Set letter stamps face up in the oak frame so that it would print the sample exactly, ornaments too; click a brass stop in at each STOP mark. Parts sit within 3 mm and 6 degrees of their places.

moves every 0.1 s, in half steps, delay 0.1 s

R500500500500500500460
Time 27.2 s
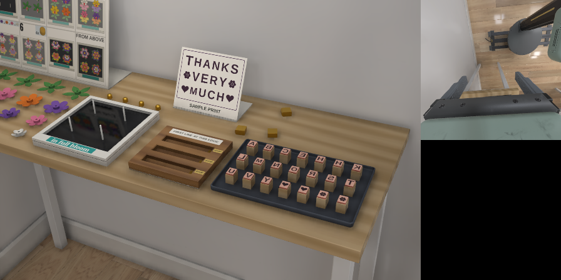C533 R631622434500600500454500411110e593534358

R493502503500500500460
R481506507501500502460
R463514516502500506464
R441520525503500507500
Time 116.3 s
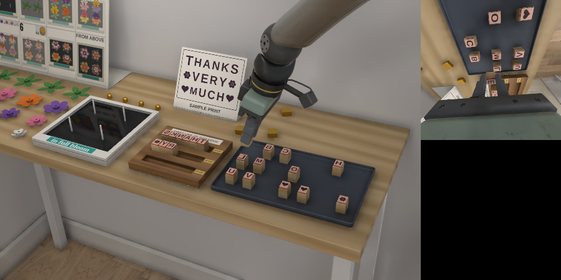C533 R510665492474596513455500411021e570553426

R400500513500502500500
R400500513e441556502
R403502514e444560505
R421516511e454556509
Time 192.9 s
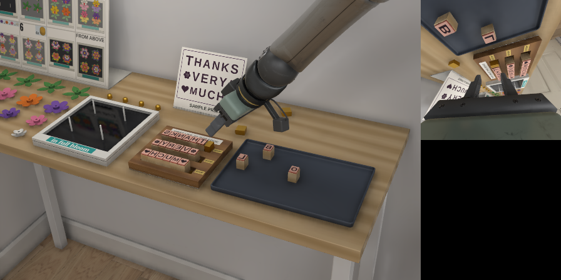C533 R497664501450578537436495423044e572555432

R513504510487530488500
R512504508487532488500
R515504511485534489500
R513504512485534489500
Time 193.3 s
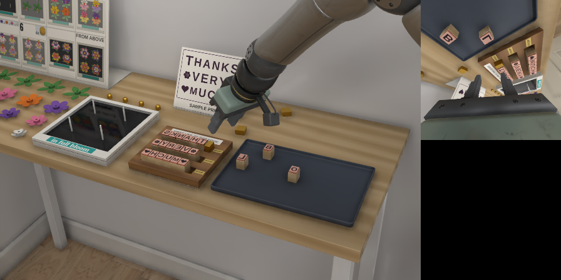C533 R500664503465586538420493441044e557560417

R513502510487534488500
R514502508485532489500
R512504508485532489500
R512504508486534491500
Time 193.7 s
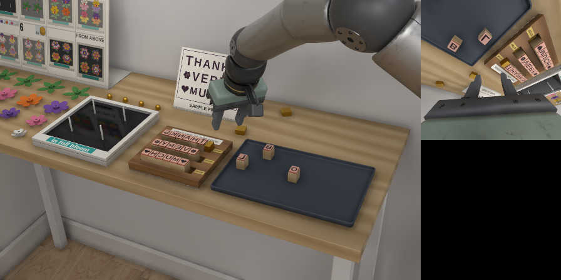C533 R503664505482592534407495464044e546569411

R511502506486534491500
R512502508483532494500
R509504507483532500500
R509502507482532505500
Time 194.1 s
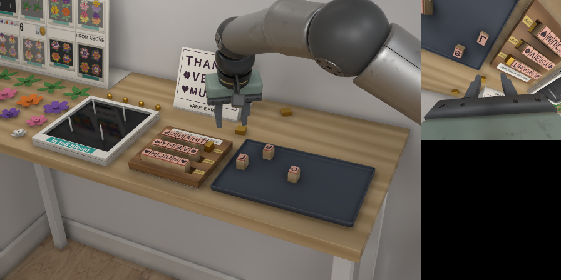C533 R505665507496597525401498489044e541577413

R507500506483532507500
R507502506483532507500
R507500506483532507500e503516529
R507500506481532507500e505516528
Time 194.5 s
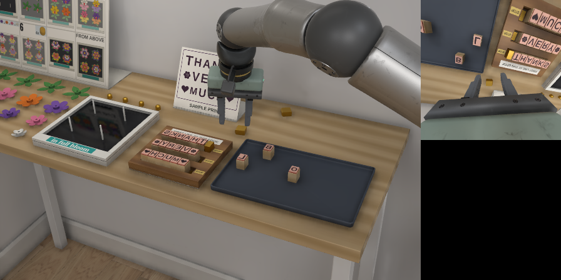C533 R507665508497599514401495515044e541580420

R505500507481532507500
R505500507484532508500
R504500505484532508500
R504500505483532507500
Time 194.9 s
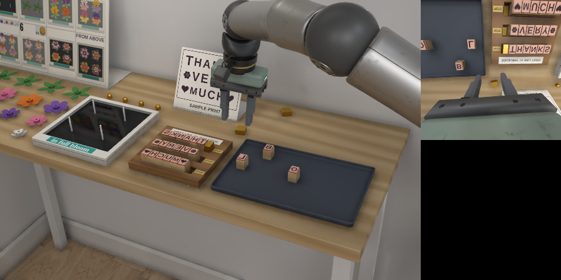C533 R508665509493600501409493540044e543583427

R505500507483532507500
R505500507482532509500
R505500507482532509500
R505500507484532508500
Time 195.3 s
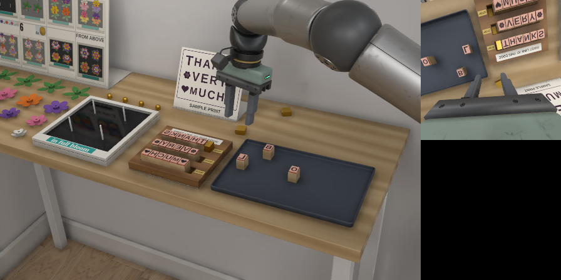C533 R509665510488599492420495560044e545585433

R503500507487532510500
R502498510490532513500
R502498510493532516500
R502498510494532517500e508488499
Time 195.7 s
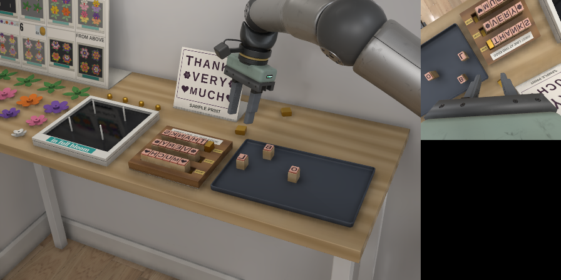C533 R510665513476596485440498580044e548585438

R502498512496532519500
R501498513496532519500
R502496512496532519500
R502498512496532519500
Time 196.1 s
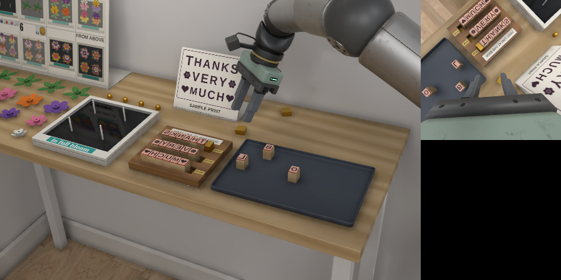C533 R510664515459591489463494593044e551581438

R502498512496532519500
R503498514496534519500
R503498514496534519500
R503498514496532517500
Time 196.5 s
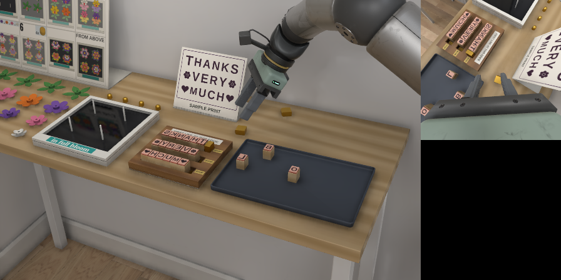C533 R511664518447585498485493599044e554577437

R504496516498532516500e504488494
R503498514498532518500e503488492
R503500514496530519500e505490496
R504522511497526514500
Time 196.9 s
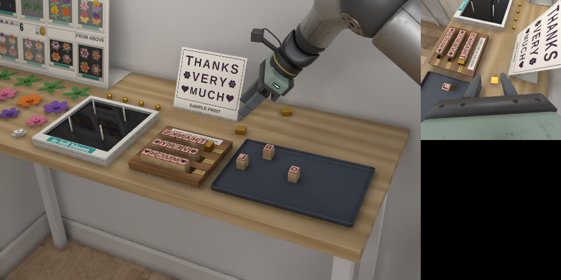C533 R511663521436576512514497599044e555574436

R503546507499518509500
R501548504500508504500
R501534502
R500518500
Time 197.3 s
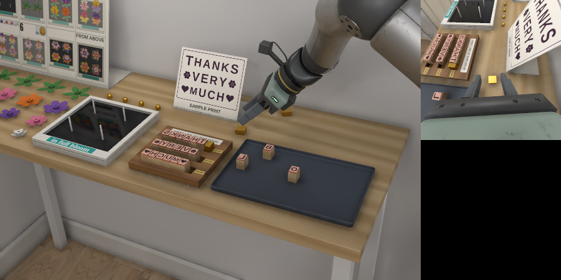C533 R512671523432571520528500596044e555576438

hold
hold
R503514501
R503526501
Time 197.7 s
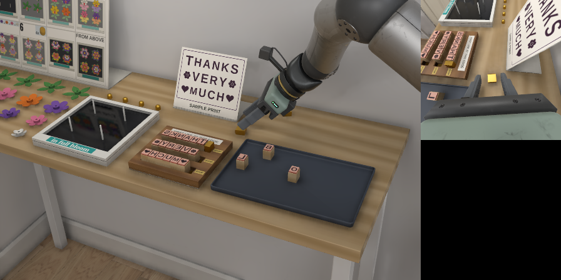C533 R512673523432571520528500596044e554577439

R503528501
R502524499
R500516500
hold
